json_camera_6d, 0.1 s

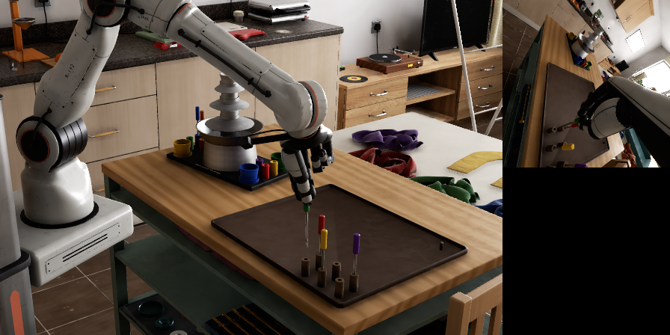R 116 56 1553, 22 87 44, -6 -44 89, 2, tips 22 55 176, 34 78 178, 9 79 178, -14 57 86, -30 57 77. Base. Camera 1703, 0 -93 -37
{"arm": {"position": [0.116, 0.056, 1.553], "rotation": [-0.973, 0.224, 0.048, -0.058, -0.443, 0.895], "gripper": 0.002, "thumb": [0.022, 0.055, 0.176], "index": [0.034, 0.078, 0.178], "middle": [0.009, 0.079, 0.178], "ring": [-0.014, 0.057, 0.086], "little": [-0.030, 0.057, 0.077]}, "base": [0.000, 0.000, 0.000]}

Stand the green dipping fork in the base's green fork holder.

{"arm": {"position": [0.092, 0.028, 1.589], "rotation": [-0.975, 0.219, 0.024, -0.078, -0.445, 0.892], "gripper": 0.000, "thumb": [0.022, 0.063, 0.173], "index": [0.033, 0.074, 0.177], "middle": [0.009, 0.075, 0.176], "ring": [-0.014, 0.058, 0.083], "little": [-0.030, 0.058, 0.075]}, "base": [0.000, 0.000, 0.000]}
